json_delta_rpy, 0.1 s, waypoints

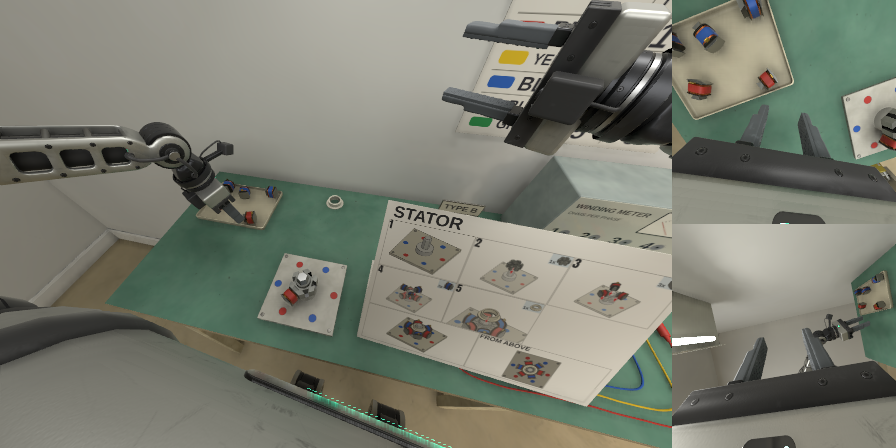R 436 -24 1218, 34 94 0, 0 0 -100, 50. L 388 381 887, 19 -10 -98, -46 -89 1, 42. Base. Head 18 51. Camera 112 23 1302, 60 19 -78, 31 -95 0

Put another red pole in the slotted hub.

{"right": {"position": {"x": 0.0, "y": 0.1, "z": 0.0}, "rotation": {"roll": 0.3, "pitch": -0.6, "yaw": -0.2}}, "left": {"position": {"x": 33.2, "y": 79.3, "z": 0.9}, "rotation": {"roll": -3.5, "pitch": -7.8, "yaw": -1.2}}, "base": {"forward": -0.1, "left": 0.0, "turn_left": 0.0}, "head": {"pan": 0.0, "tilt": -0.3}}
